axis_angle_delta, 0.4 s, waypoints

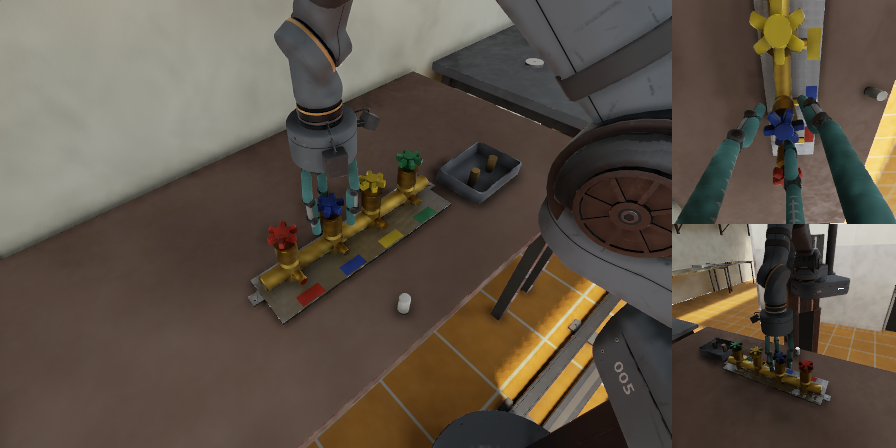R 440 -341 96, 0 0 -100, -99 12 0, 58. Base. Camera 364 92 552, 10 -67 -74, -99 -9 -6

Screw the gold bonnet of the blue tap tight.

position: 0.0 0.0 0.1; rotation: -0.08 0.03 1.00 1.8
base: 0.0 0.0 0.0
